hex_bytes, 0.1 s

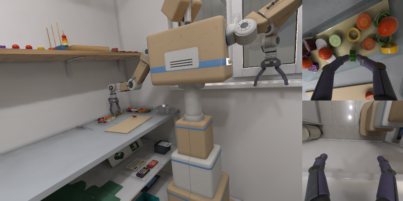R 686 154 944, 0 100 0, -82 0 58, 126, tips 0 -74 146, 0 74 147. L -365 340 1397, -4 100 -4, 67 6 74, 12, tips 0 15 146, 0 -13 147. Base. Camera 381, -2 18 98, 99 12 0

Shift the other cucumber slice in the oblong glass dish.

800800800800800800000800800800800800800800800800800800800EBC80081A8068007D980D800800800
